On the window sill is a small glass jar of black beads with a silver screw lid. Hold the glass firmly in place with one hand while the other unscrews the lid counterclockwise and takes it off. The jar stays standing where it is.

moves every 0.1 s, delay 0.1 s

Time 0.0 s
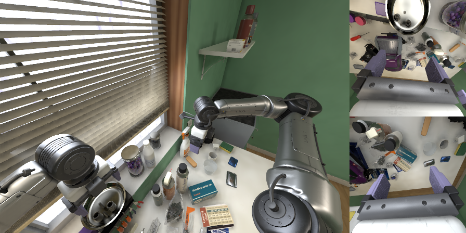C537 R526603337500600500552500585094e607559339 L443598285500600500552500585094e414560210

hold
B500498496
B500493485
B500486469
B500479453
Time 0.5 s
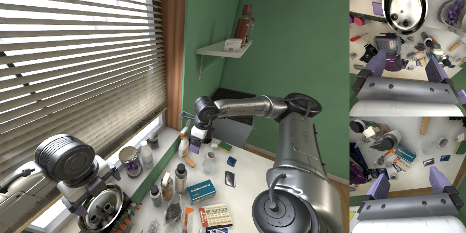C537 R525603337500600500552500585094e606559340 L443598285500600500552500585094e414560208

B501473440
B503469432
B504467427
B505467425
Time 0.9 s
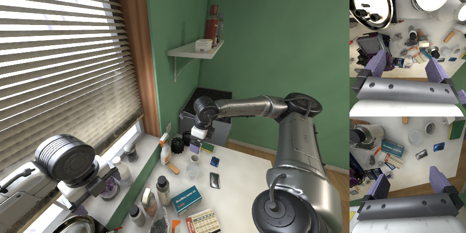C537 R526603337500600500552500585094e603559339 L443598285500600500552500585094e414560205

B507468427
B509471433
B509476442
B507482454
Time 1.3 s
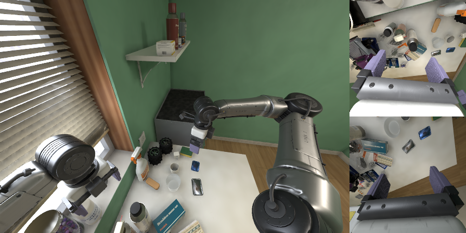C536 R526602337500600500552500585094e604559339 L443598285500600500552500585094e414560206

B505488469
B503494485
hold
hold
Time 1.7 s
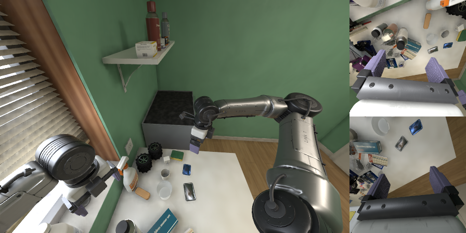C536 R526602337500600500552500585094e607559339 L443598285500600500552500585094e414560209

hold
hold
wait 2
R497502501501500501500
R490507504501499503500
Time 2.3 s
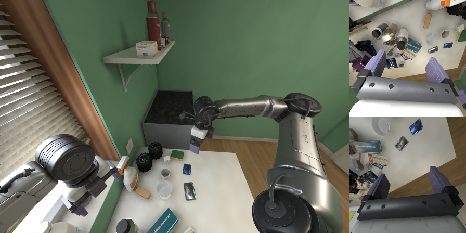C537 R526603337500600500552500585094e607559339 L443598285500600500552500585094e414560210

R482513506502497506500
R474518508504496509500
R466523509505496512500
R458527509506495514500
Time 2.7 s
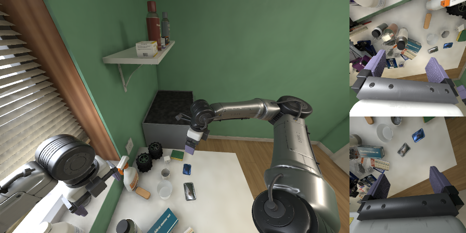C537 R517608339490599504549501587094e602567344 L443598285500600500552500585094e414560210

R452529507507493516500
R446530504507492519500
R442531499507491521500
R439530493507491522500
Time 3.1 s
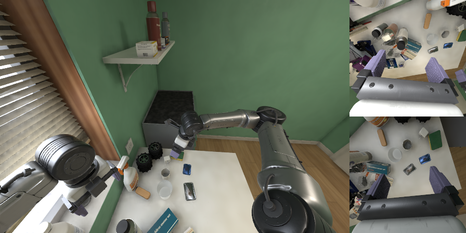C537 R500619342470595510541504591094e595580348 L443598285500600500552500585094e414560210

R438528486507491523500
R438524480507490524500
R442520474507490524500
R447515469506490523500
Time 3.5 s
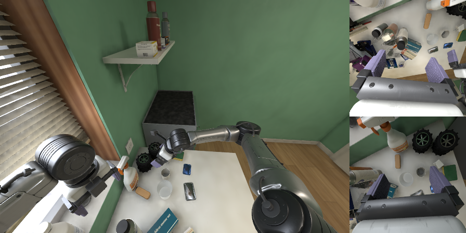C537 R474631337440579512527505596094e582602349 L443598285500600500552500585094e414560210

R452511465505491522500
R458507465505491521500
R465504465505492519500
R472501468504493516500
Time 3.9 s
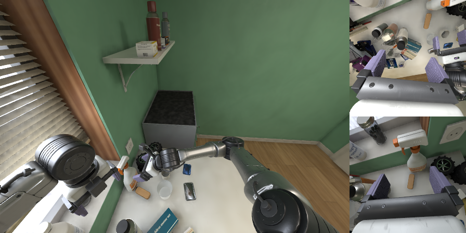C537 R454636323418556508512504599094e570622343 L443598285500600500552500585094e414560210

R479500472503495513500e485524486
R485499478502496510500
R490499485502497507500
R495499492
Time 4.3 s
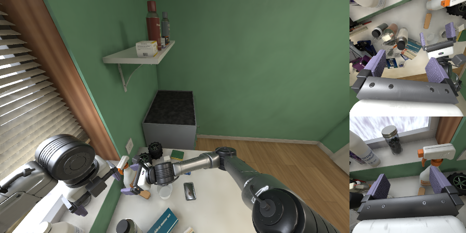C537 R445636311408539503503501600094e563632337 L443597285500600500552500585094e414560210

hold
R500500500
hold
hold
R499500496500500500490 L495503502501500502480
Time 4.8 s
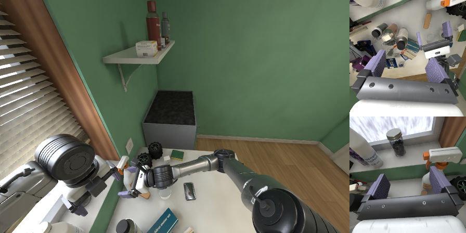C537 R444636309407536502502500600094e562634336 L443597285500600500552500585094e414560210

R496501492 L488507504503501505500
R490503485e488517486 L478514507505501507500
R484505482e481528474 L470519510506501509500
R477506481e475533468 L463523512507502510500
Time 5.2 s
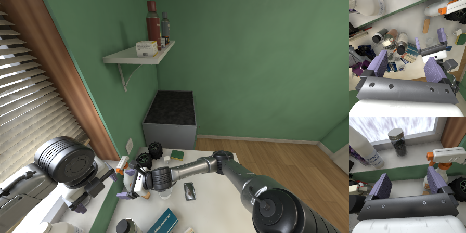C537 R441637305407536502502500600084e557641330 L437602288493600505553500585078e413562208

R472507485e471530467 L460524513507502511500
R467508490e468523470 L459525514507502511500
R465509494e467517475 L459525514508501511500
R461510497e466511480 L457527515508501510500
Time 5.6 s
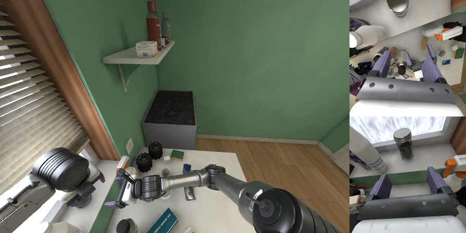C537 R431639300407536502502500600084e548649320 L423610292480597513555500583074e412565207

R460511499e466505484 L456528515507502510500
R463510500 L459526514507502511500
R468509501 L465523512507502510500
R477508501 L474517509506501508500
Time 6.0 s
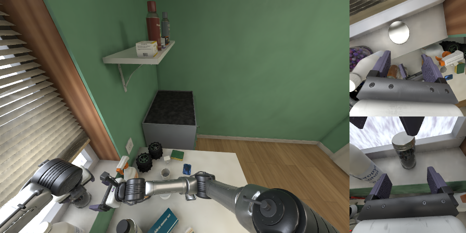C537 R415643299407536502502500600084e534652313 L406621298467591523557500582074e411572207

R486504501 L483512506504501505500
R495502500 L493505503
R499501500 L498502501501500501500
hold
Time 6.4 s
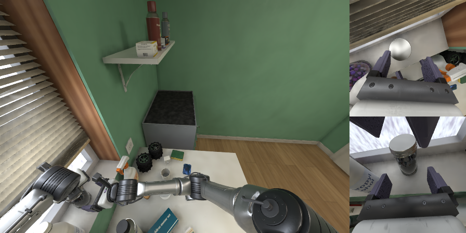C537 R408645299407536502502500600084e529651312 L398627301460587529558500581074e411576206

hold
L497500500500499500500
R499500500 L494500500
R495502500 L491501500500498500500
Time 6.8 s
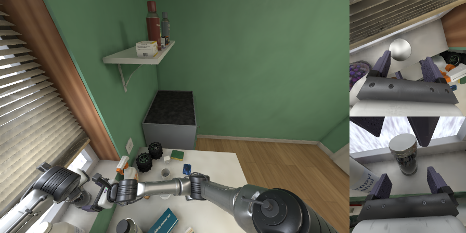C537 R408646299407536502502500600084e529651312 L397627301459587529558500582074e411576206

R490505500 L488502500500498500500
R482509500 L486506500500498500500
R475513500 L486511500500498500500e501504502
R470514500e476497488 L489515500500498500500e502505503
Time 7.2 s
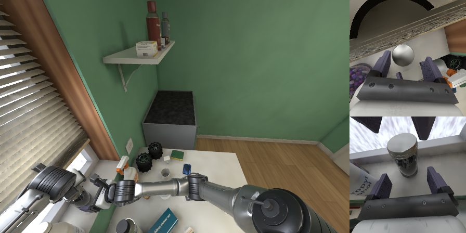C537 R404648299407536502502500600084e525651311 L393628301459587528556500583074e411577207

R471515500 L492516500
R475511500 L497514500500499500500
R481512500e484493498 L499514500
R488506500e489493501 L501508501
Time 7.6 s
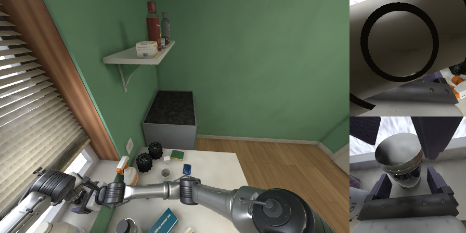C537 R392654299407536502502500600084e516649306 L389634300458587527554500584074e412580208

R493503501e494495502 L500505501
R497502500
hold
R500500500
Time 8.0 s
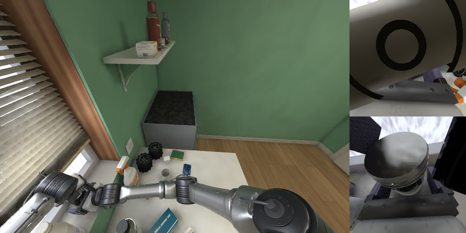C537 R388656299407536502502500600084e512647307 L389637301458587527554500584074e412581208

R500499500499500500460 L500500500500500500460
R500500500499500500460 L500500500500500500460
R500500500500500500460 L500500499500500500460
hold
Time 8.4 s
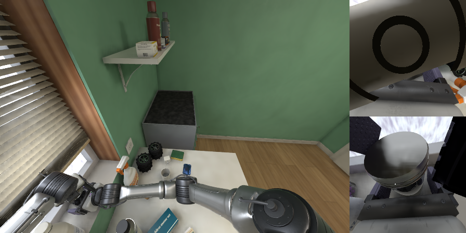C537 R388656299407536502502501600084e513647307 L389637301458587527554500584074e412581208

R500500500500500500460 L500500500500500500460
R500500500500500500460 L500500501500500500460
R500500500500500500460 L500500501500500500490
R500500499500500500490 L500500501500500500490
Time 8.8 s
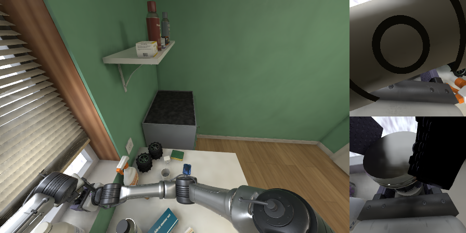C537 R388656299407536502502500600060e512646307 L389637301458587527554500584061e412581208

R500500499500500500490 L500500501500500500490
R500500499500500500490
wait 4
L500500500501493500500
L500500499501484500500
L499500499501472500500
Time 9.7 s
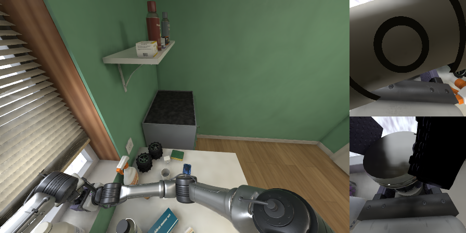C537 R388656299407536499500501600060e513646308 L389637300457587525551500586061e412581208

L498500498501462500500
L498500497501454500500e522502533
L499500497501450500500
L500500497501453501500
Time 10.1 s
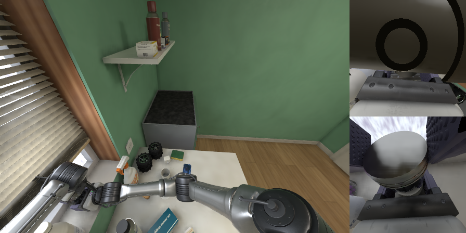C537 R388656299407537500500501600060e512645309 L389637299451587501503501600061e417582217

L501500497501461500510
L501500499501477500509
L500500500500491500500
L500500500500498500500
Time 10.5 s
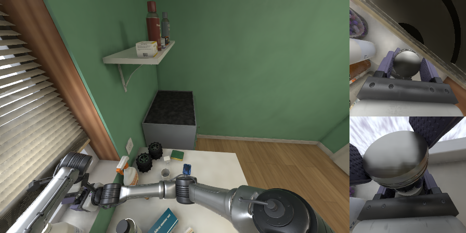C537 R388656299407536502502501600060e512646307 L389637298455587479459500591061e428585229

hold
hold
L500500500500503500500
L499500501500516500500
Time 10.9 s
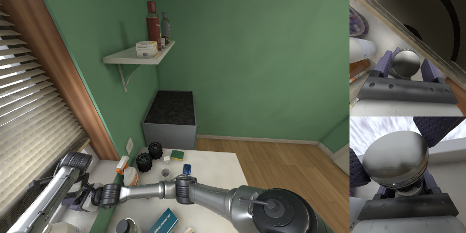C537 R388656299407536502502500600060e512647307 L389637298455587479458500591070e428585229

L498500502500532500500e475491475
L498500503501545500500
L500500504500552500500
L501500504500550500500
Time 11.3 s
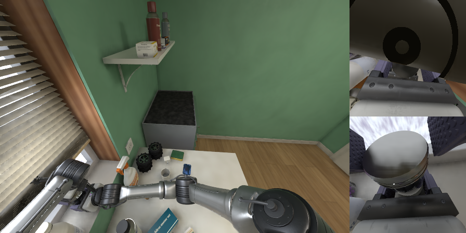C537 R388656299407536502502500600060e512647307 L389637300450587503506500600070e420582220

L501500503500543500460e481499470
L501500502501526500460
L501500501500510500460
hold
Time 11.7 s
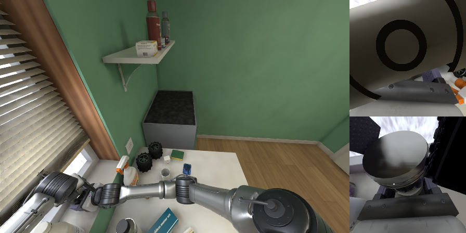C537 R388655299407536502502500600060e512646307 L389636301458586527554500584070e412581208

hold
L500500500500500499460
L500500500500497499490
L500500499500484500490
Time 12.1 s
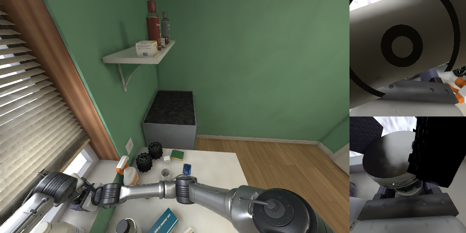C537 R388655299407537502502500600060e512646307 L389636301458587527554500584061e412581208

L500500498500468500490e513500521
L499500498501454500500
L499500497501447500500e528504537
L500500497501449500500
